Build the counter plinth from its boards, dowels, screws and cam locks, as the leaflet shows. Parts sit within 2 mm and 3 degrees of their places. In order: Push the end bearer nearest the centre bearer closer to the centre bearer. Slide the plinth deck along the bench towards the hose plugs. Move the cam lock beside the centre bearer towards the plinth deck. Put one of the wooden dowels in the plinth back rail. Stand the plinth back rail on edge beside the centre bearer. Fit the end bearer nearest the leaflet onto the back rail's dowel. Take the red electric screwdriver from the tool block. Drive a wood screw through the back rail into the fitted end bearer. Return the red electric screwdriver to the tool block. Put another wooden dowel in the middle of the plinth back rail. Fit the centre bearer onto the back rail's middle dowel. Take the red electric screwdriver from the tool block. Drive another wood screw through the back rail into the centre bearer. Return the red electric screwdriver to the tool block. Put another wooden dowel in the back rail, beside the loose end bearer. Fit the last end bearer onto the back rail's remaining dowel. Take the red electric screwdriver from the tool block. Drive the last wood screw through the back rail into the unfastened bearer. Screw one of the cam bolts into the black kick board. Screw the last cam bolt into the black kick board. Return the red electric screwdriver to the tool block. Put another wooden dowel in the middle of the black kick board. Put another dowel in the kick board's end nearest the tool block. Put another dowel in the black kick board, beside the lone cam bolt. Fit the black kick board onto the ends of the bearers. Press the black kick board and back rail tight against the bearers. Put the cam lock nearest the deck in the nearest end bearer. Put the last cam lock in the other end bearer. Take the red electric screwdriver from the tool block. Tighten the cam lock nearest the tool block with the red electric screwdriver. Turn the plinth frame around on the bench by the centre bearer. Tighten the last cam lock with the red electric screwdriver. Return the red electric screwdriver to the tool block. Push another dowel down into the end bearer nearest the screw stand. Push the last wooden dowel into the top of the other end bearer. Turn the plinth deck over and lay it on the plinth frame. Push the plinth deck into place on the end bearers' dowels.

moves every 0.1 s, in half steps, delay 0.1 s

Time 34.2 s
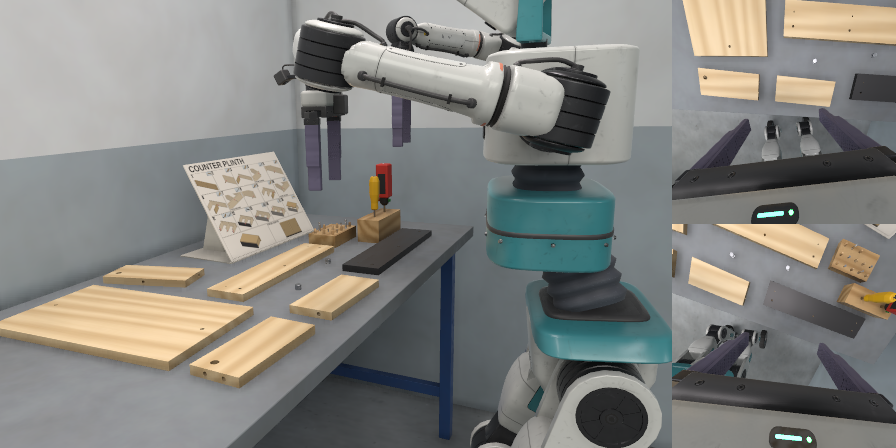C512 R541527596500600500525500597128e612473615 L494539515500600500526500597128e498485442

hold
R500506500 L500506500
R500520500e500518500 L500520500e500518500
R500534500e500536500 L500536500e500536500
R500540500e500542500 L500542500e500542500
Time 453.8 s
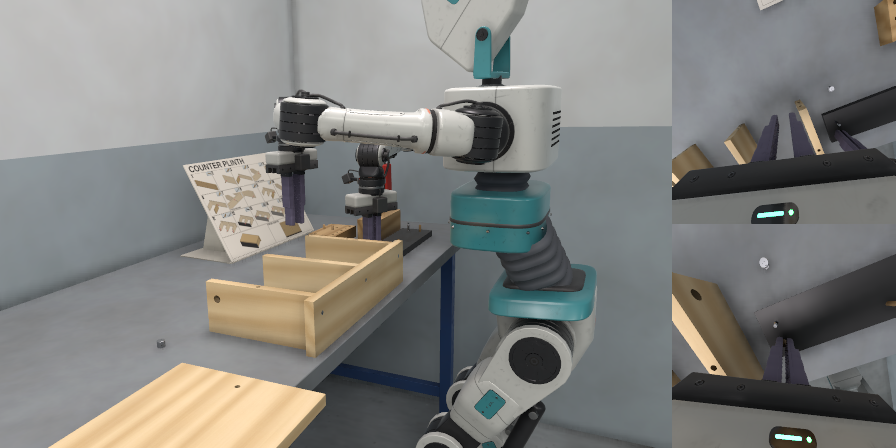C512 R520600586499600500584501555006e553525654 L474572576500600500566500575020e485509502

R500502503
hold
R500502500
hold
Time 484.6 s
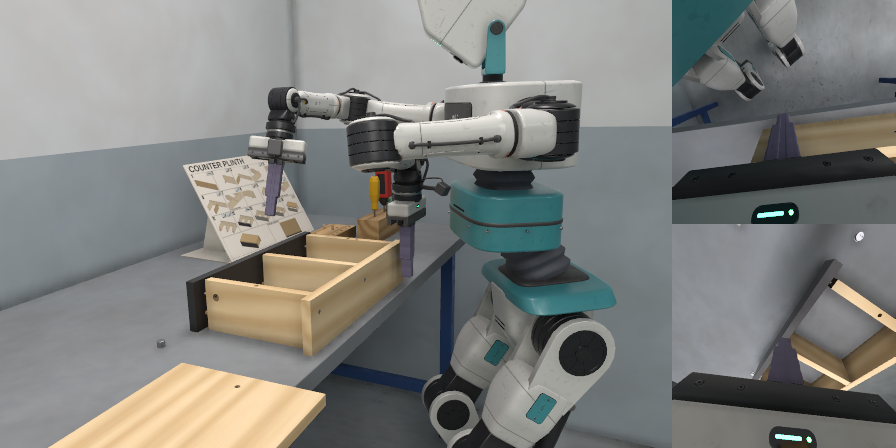C512 R461563563486596475599513495000e513505640 L538598550499600499455499410000e515518480

R521504603521442504500
R521514595520440503500
R515548561518440501500e510510518
R507586527518440499500
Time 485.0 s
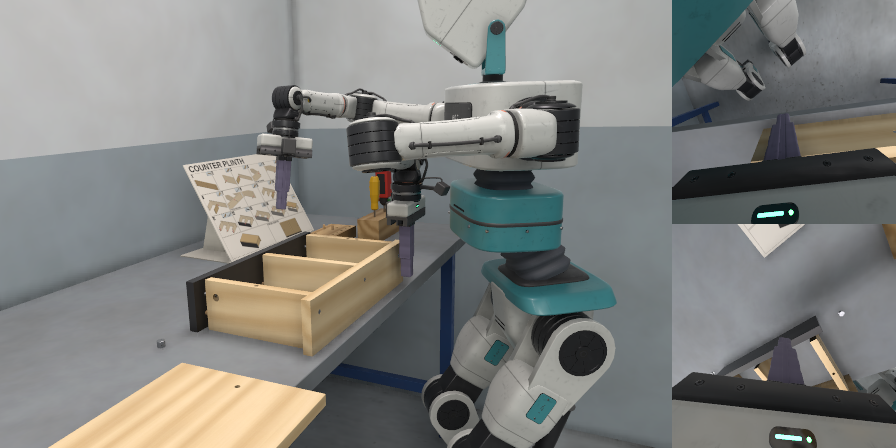C512 R465565585491598484590515540000e519506652 L538598550500600500456500410000e516518480

R503602508518440499500
R501606504517440497500
R503606503516440496500
R503598503514444494500
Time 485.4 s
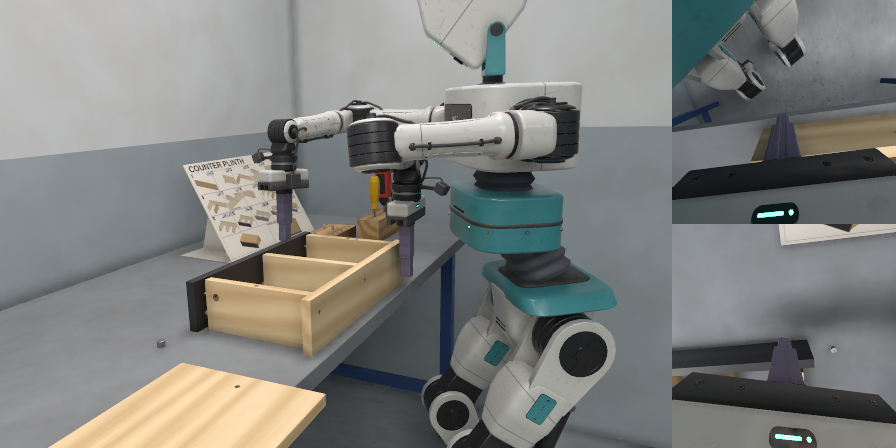C512 R466590587499600496559504581000e515515646 L538598550500600500456500410000e516518480

R501560501508466497500
R500520500
R500500500
R500500500500500500500
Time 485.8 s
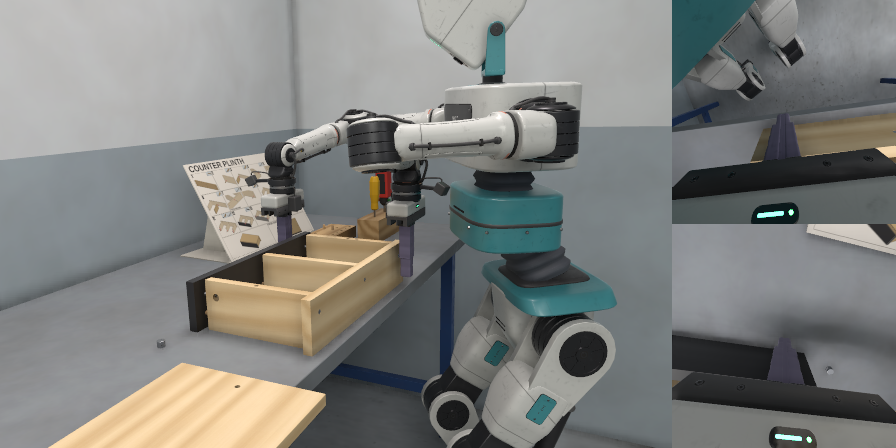C512 R466598587500600500546500589000e514518643 L538598550500600500456500410000e516518480

hold
hold
R506516497 L496518501
R509530494 L491532506
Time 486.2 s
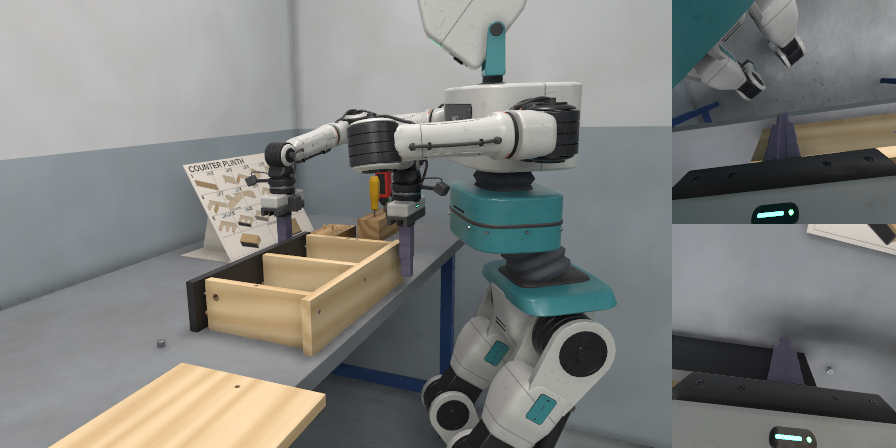C512 R466598587500600500545500589000e514518643 L538598550500600500456500410000e516518480

R511530494 L489530506
R511520494 L489520506
R510510496 L490510507
R510504496 L490504507
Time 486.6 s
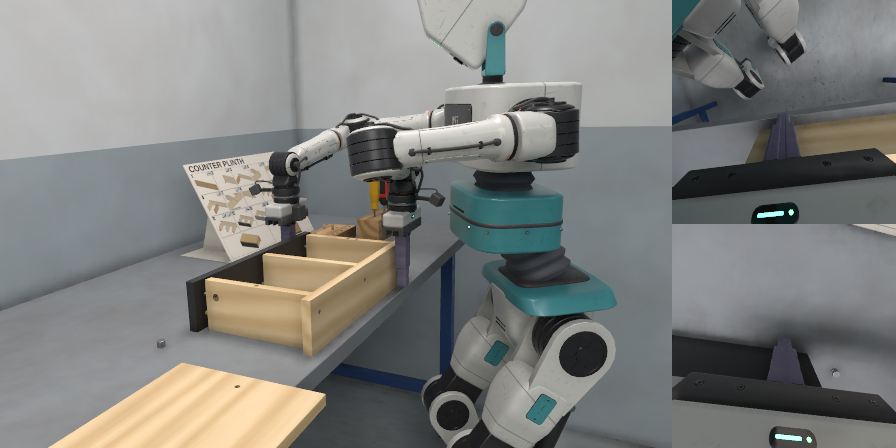C512 R469604586501600500545500589000e514521643 L535604552500600500456500410000e516522481

R509500494 L490500504
R509500494 L490498504
R513500493 L486498506
R517500492 L483498508
R520500489 L479498510
R524500487 L476498510
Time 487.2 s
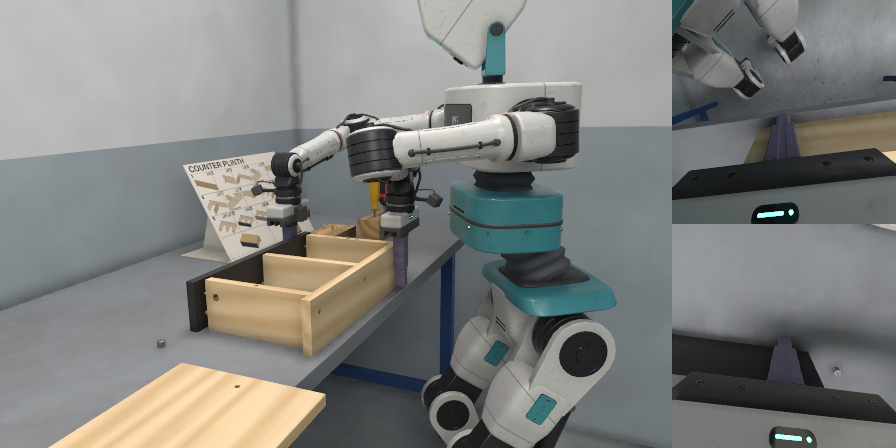C512 R469604585500600500546500589000e514521644 L535605552500600500455500411000e516522481

R526500486 L473498513
R528500483 L469498514
R531500480 L466498517
R534500480 L463498517
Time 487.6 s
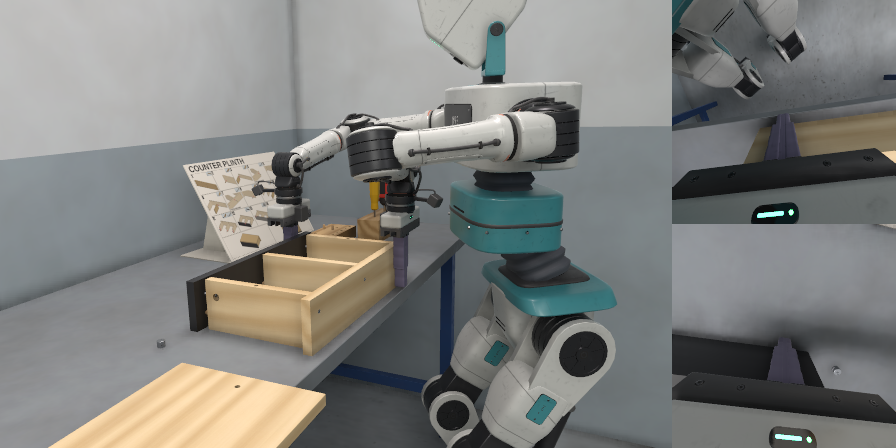C512 R470604586500600500547500588000e514521644 L535605552500600500454500411000e516522481

R533500479 L462498515
hold
hold
R535500476 L460498517
R538500476 L458498517
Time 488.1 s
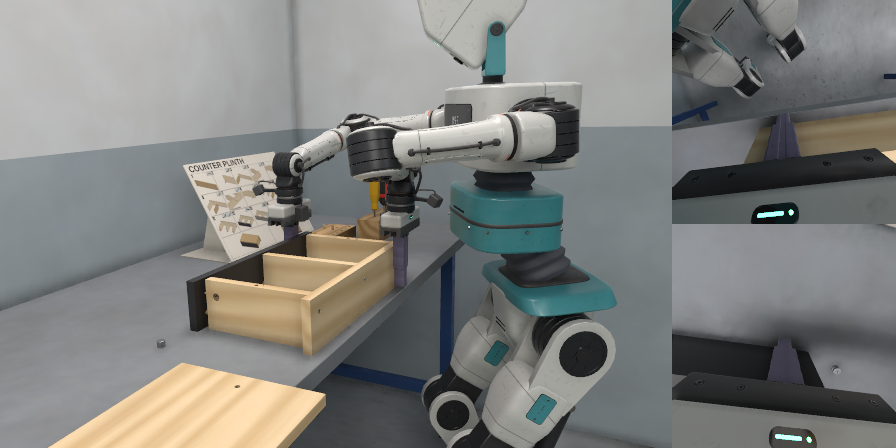C512 R470604586500600500547500588000e515521644 L535605552499600500454500411000e516522481

L458498517
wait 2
R530500479 L463498514
R526500483 L469500511
R520500486 L477500508
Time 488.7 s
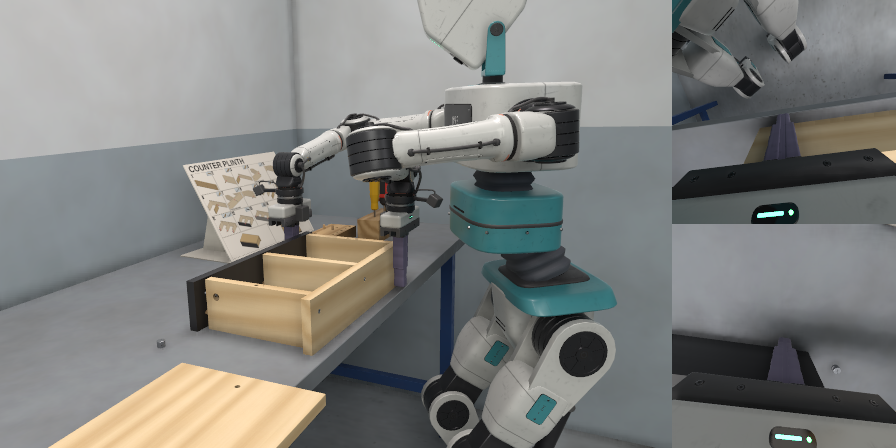C512 R470604586500600500547500588000e515521644 L535605553499600500454500411000e515522482

R514500492 L483500506
R509500494 L490500501
R504500499 L497500500
R497496503 L504498496
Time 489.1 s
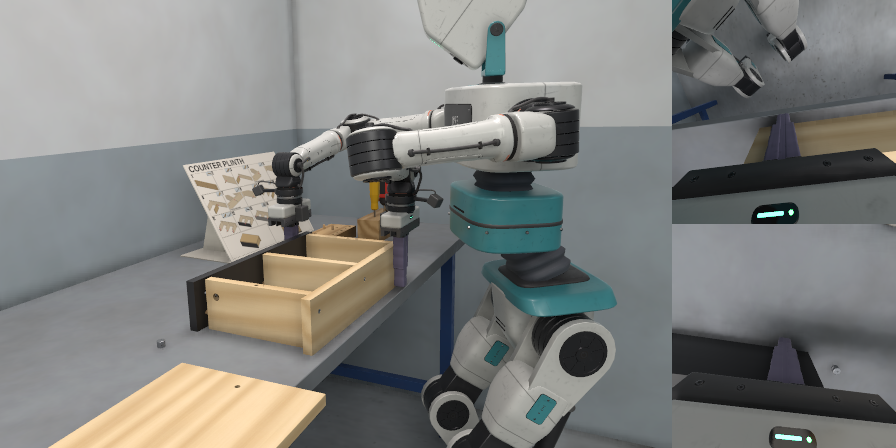C512 R470604586501600500546500589000e515521644 L535605553499600500455500411000e516522481

R490492507 L510494493e500490500
R483486508 L517488492
R484486507 L517486492
R491492506 L510492493
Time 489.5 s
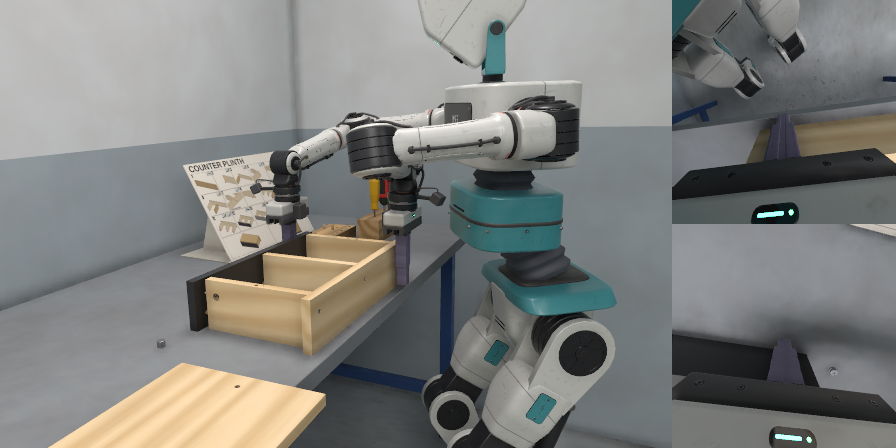C512 R468603587501600500546500589000e514520644 L537603552499600500455500410000e515521481

hold
hold
hold
R470472510497512503500 L501454501500506500500
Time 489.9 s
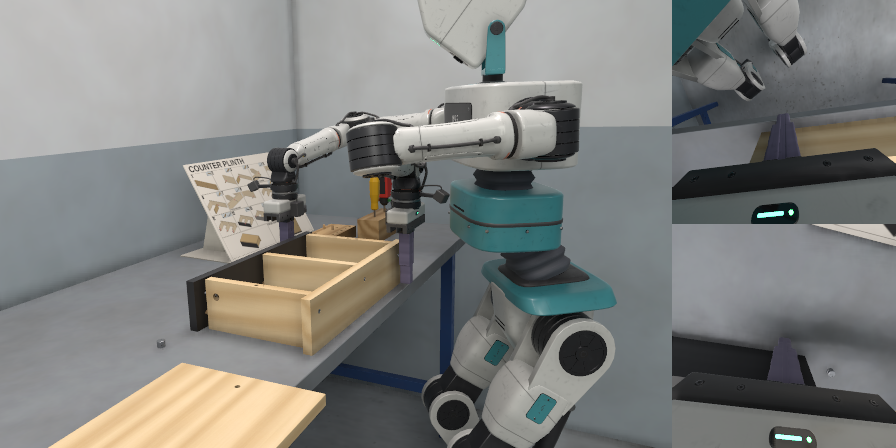C512 R467602587501600500545500589000e514520644 L538602551500600500456500410000e516520480

R442444521494522506500 L501408501500514500500
R431432527491526506500 L500392500500516500500
R432434528491526506500 L494394497500516500500
R433434527493528507500 L475400494499518499500
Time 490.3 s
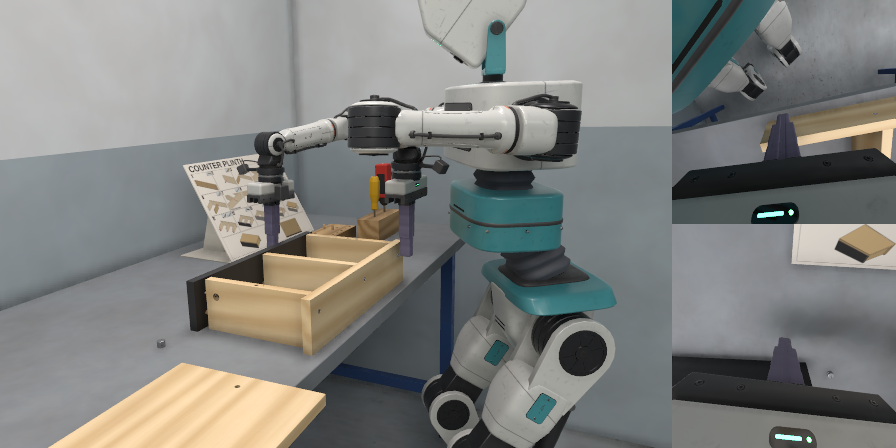C512 R455590592497600495559506580000e514517644 L538583551499600500447500415000e516511479

R433434527496528507500 L453412490499520499500
R431434527496526507500 L429438483500520500500
R431434527493526507500 L410464477500520500500
R431434527493526507500 L397484476500518500500
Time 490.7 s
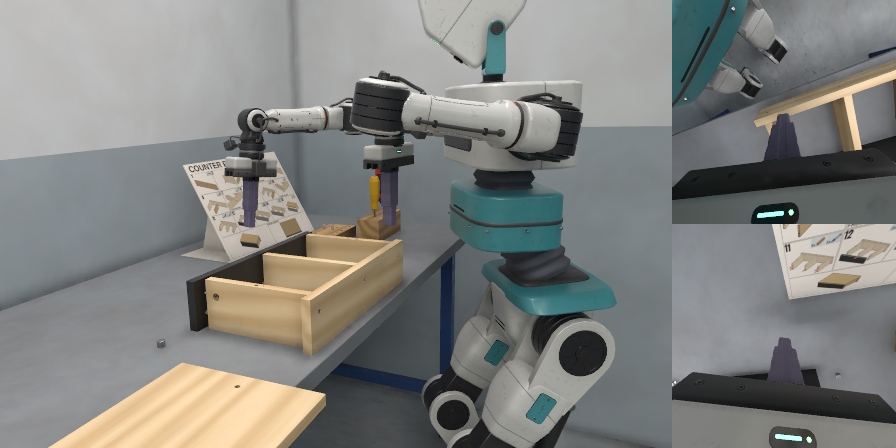C512 R440575598491599492574512566000e513511640 L526567548500600500435500424000e518503474

R438440525496526507500 L394496476500516500500
R462462515497516506500 L395500474499516501500
L395500474499516501500
L395502477500516503500
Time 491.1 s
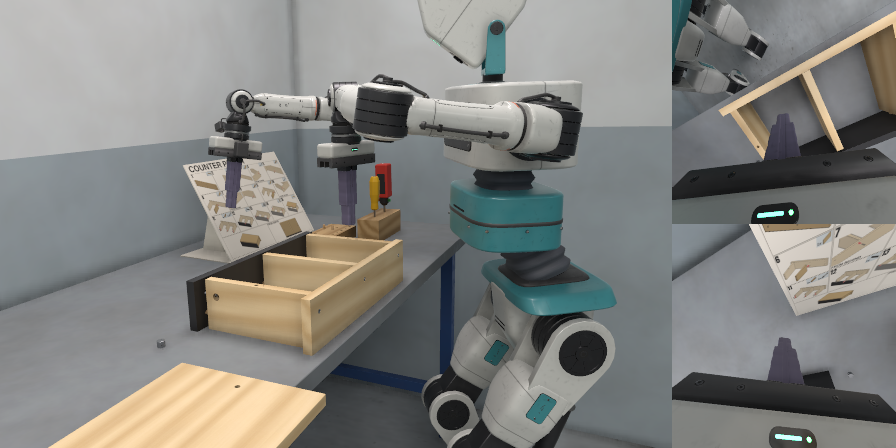C512 R430565602486598490582517554000e510507632 L503565542501600500426500433000e519505469

L394502476500516503500
L395502474499516501500
R500500500 L403500476499514501500
L439500487500510503500
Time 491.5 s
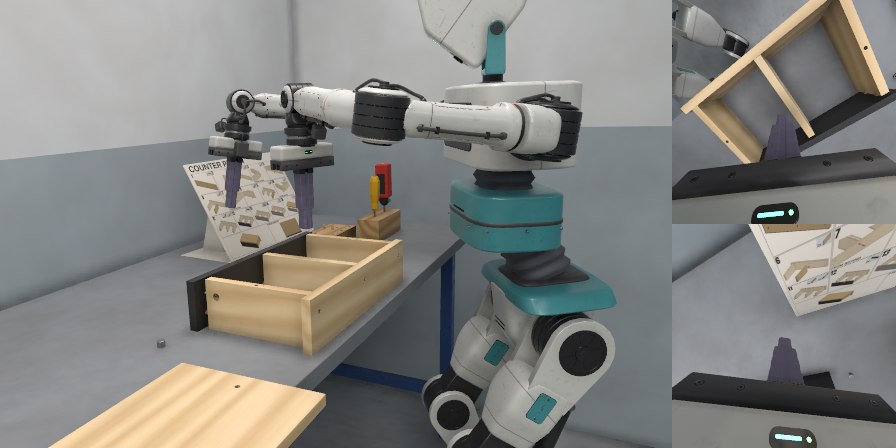C512 R430565602486598490582518554000e510507633 L480566536501600500419501442000e518506471

hold
L499500501
hold
hold
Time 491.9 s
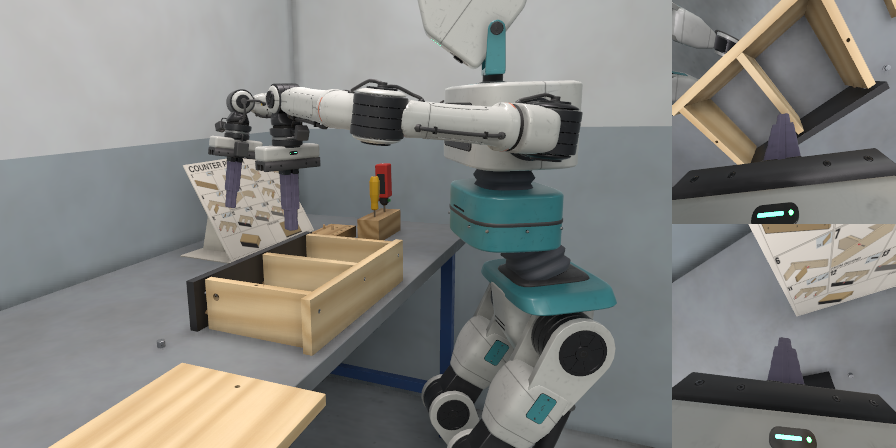C512 R430565602486598490582518554000e510507632 L475566535500600500417500444000e517506473

B500500507
B500500521
R500500497 B500500536
R499500496 L500500497 B500500548
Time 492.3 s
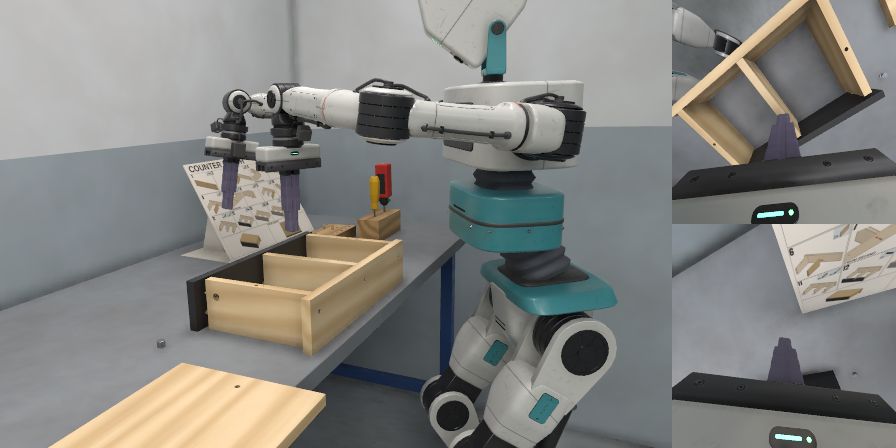C512 R427565592486598489579518559000e506507627 L476566528500600500420500439000e522506469

R499500496 L500500497 B500500558
B500500566
B500500571
L501500499500498500500 B500500572
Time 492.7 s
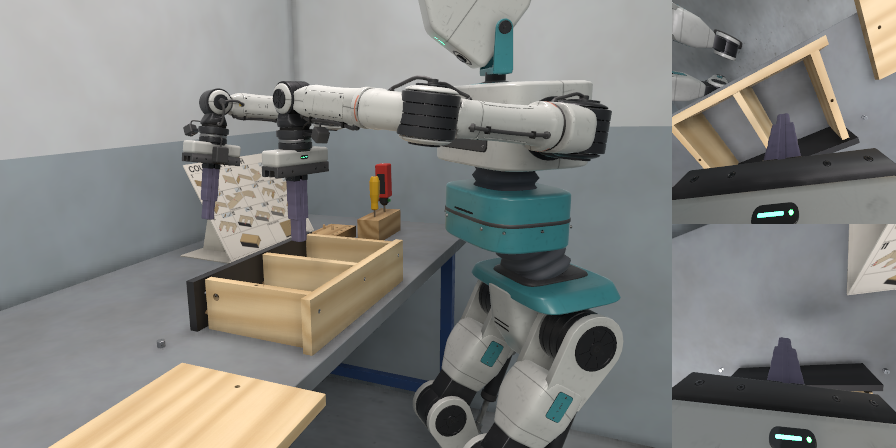C512 R423565561489598487568517571000e496507612 L482566507500600500432500427000e534506458

B500500570
R500500500500500500500 B500500564
B500500556
R499500501 B500500546
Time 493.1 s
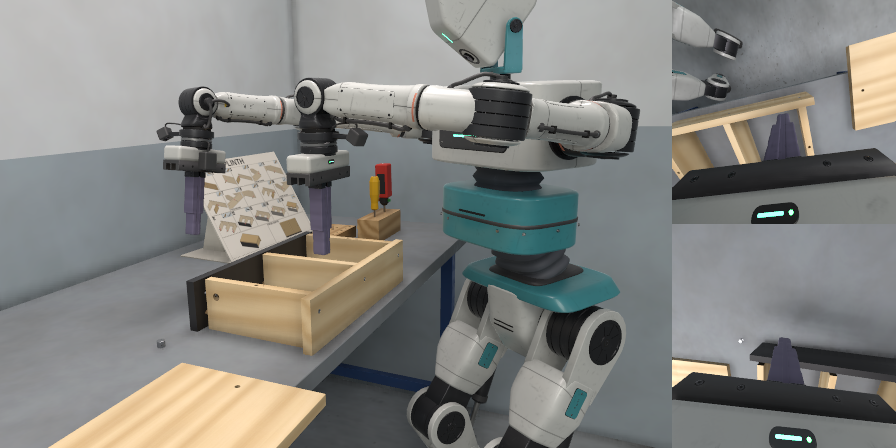C512 R425565524492599485552517584000e486507588 L494566483499600500449500414000e556506446

L499500501 B500500534
B500500520
R499500504 L499500504
L499500504500502500500
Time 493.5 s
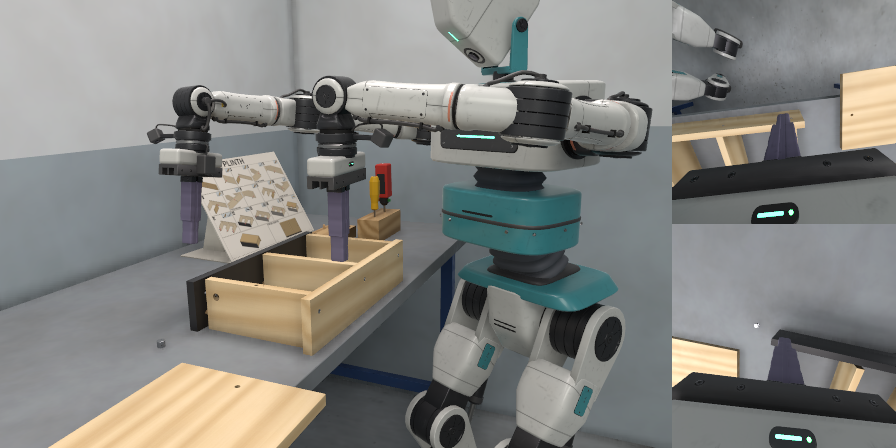C512 R428565509493599484544517588000e482507575 L500566474499600500457500410000e568506442

hold
hold
hold
hold
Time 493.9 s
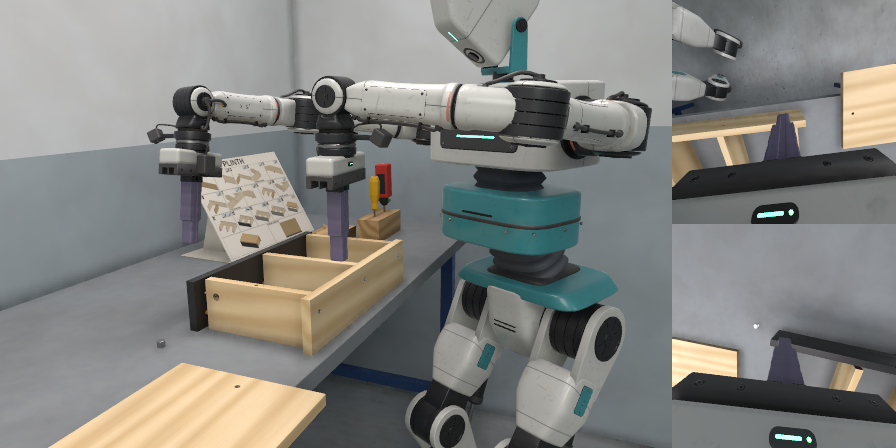C512 R427565510493598484544517588000e482507576 L500566474499600500456500410000e568506442

R499542501 L499542501
R500584503 L499584501
R499602504 L497602503
R497598503 L497598503
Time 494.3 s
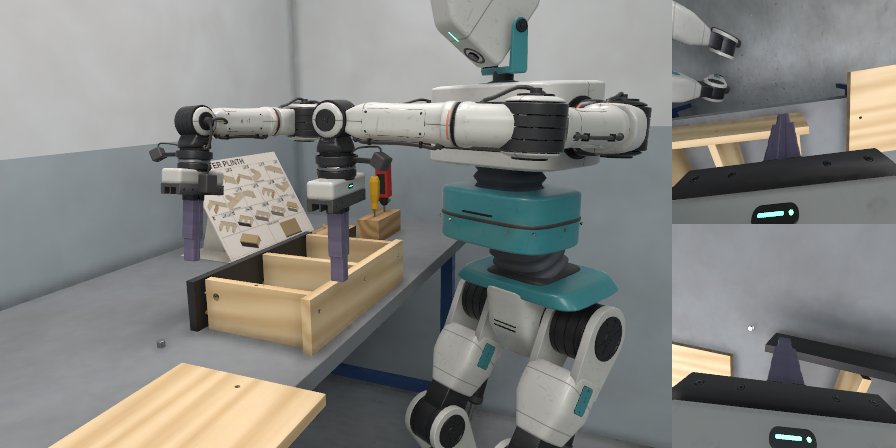C512 R427580510493599484544517588000e481514577 L500580475500600500456500410000e567514442

R500596503 L500596503
R500590503 L500590503
R499556501 L499556501
R499518501 L499518501
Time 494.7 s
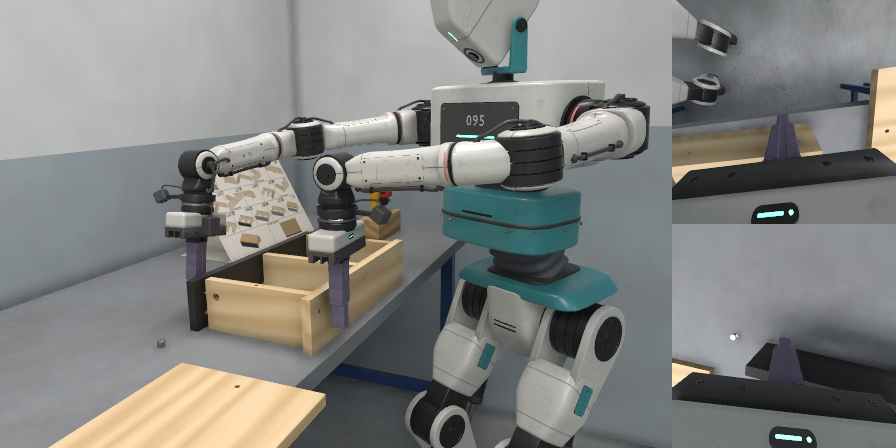C512 R427598511493599484544517588000e482522577 L499598475500600500456500410000e567522442

hold
hold
R504516499500502500500 L496516501500502500500
R510532499 L491530506
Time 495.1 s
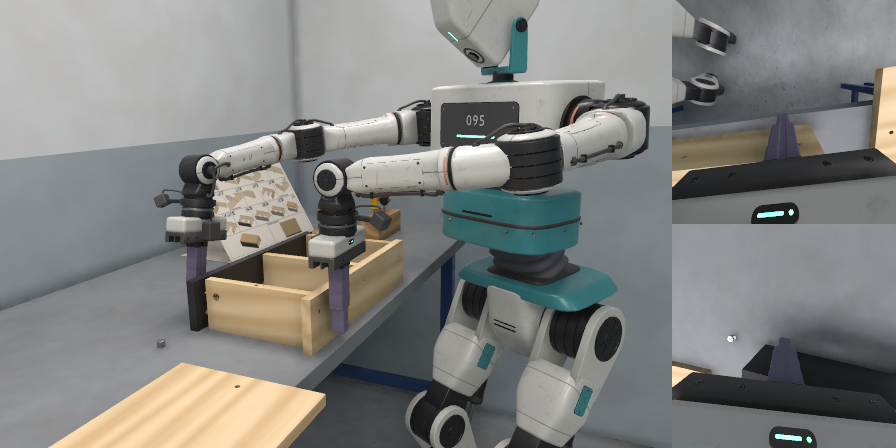C512 R427598511493598484544517588000e482522577 L499599475499600500456500410000e567523442

R513532499 L489530506
R511520497 L487520507
R510510496 L490510507
R509504494 L491504506
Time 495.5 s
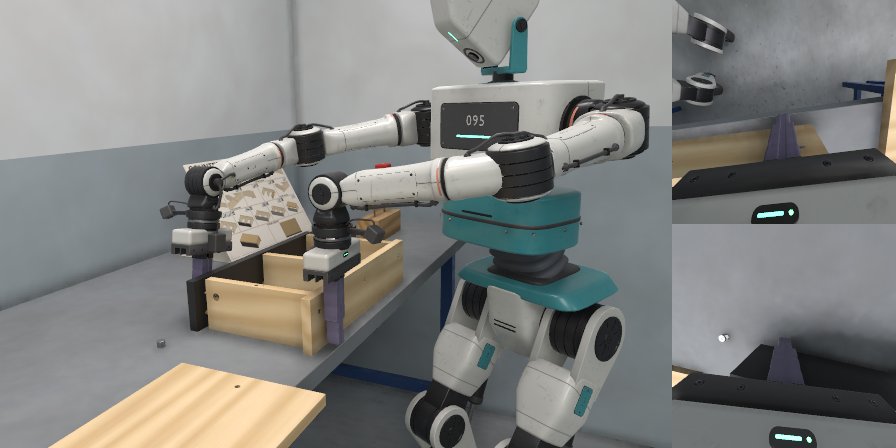C512 R430604510493598484545517588000e482525578 L497604477500600500455500411000e565526445

R509500494 L491500506
R513500493 L490500504
R514500492 L489498506
R517500489 L486498506
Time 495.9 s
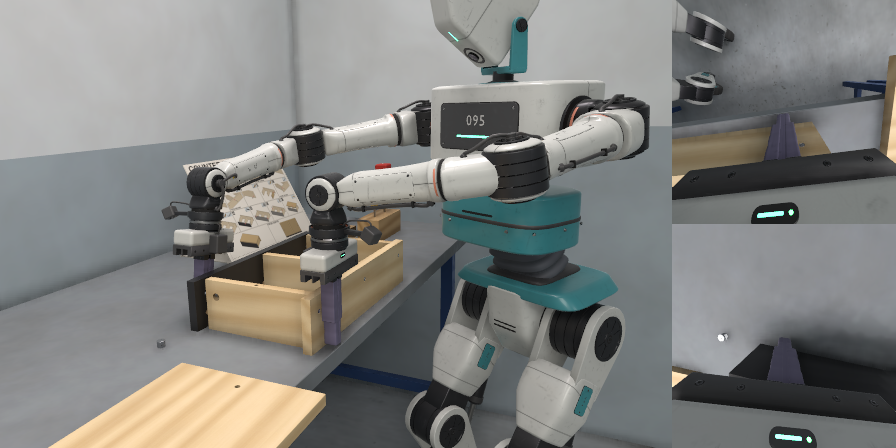C512 R430604510492598484545517587000e482525578 L496605477500600500455500411000e564526447

R520500486 L483498508
R523500483 L482498510
R527500479 L479498513
R530500476 L477498514
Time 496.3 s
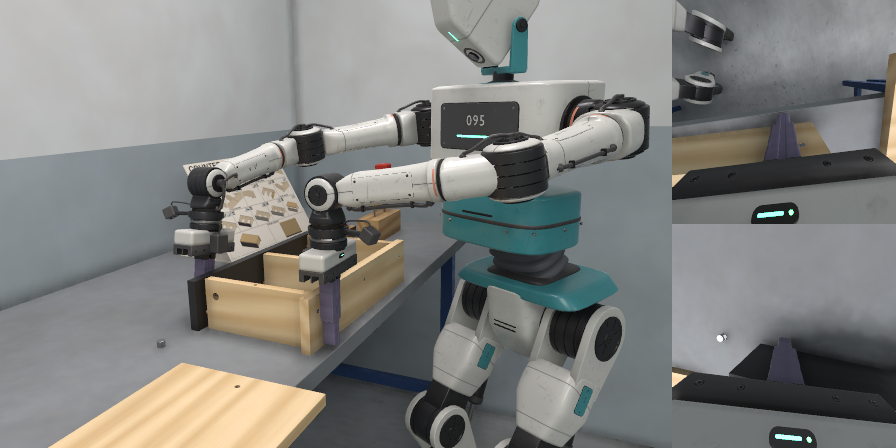C512 R430604511492599485546517587000e482525579 L495605477500600500455500411000e563526447

R533500473 L476498515
R534500472 L473498515
R535500470 L474498517
hold
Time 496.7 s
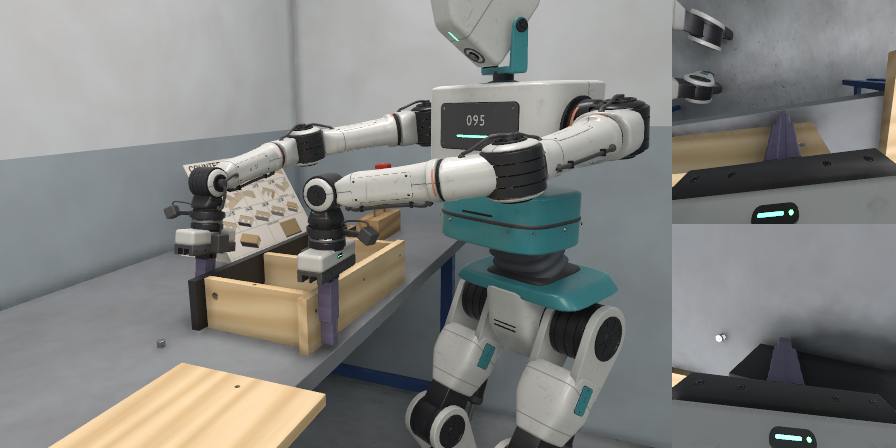C512 R431604511492599485547517587000e481525580 L494605477499600500455500411000e563526448

hold
R537500466 L473498518
R541500465 L470498521
R544500462 L469498523
R547500459 L467498524
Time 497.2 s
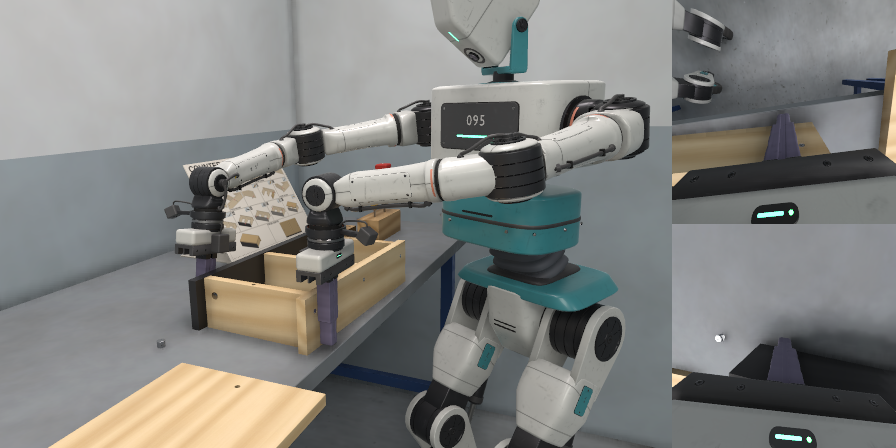C512 R431604511492599485547517587000e481525580 L494605477499600500455500411000e563526448

L467498524
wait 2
R541500462 L474498520
R537500466 L480498517
R531500472 L484500513
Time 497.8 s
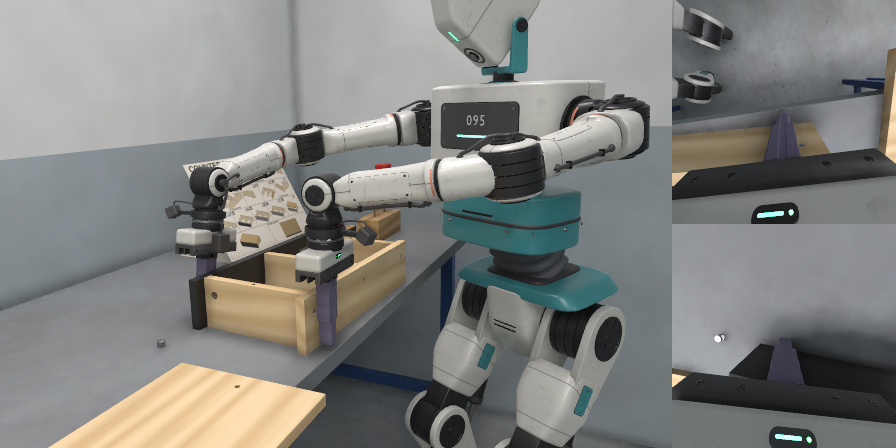C512 R431604512492599485547517587000e481525581 L494605478499600500454500411000e563526448

R524500476 L490500510
R520500480 L496500507
R514500486 L501500501
R509500492 L507496499
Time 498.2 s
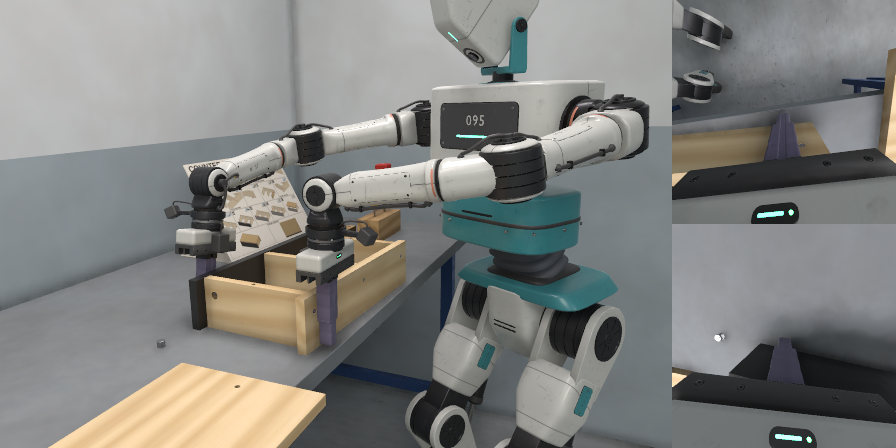C512 R431604511492599485546517587000e481525581 L494605478499600501454500411000e563526447

R501500499 L511492494
R493496504 L514488492
R487492507 L516488490
R483488508 L510492496
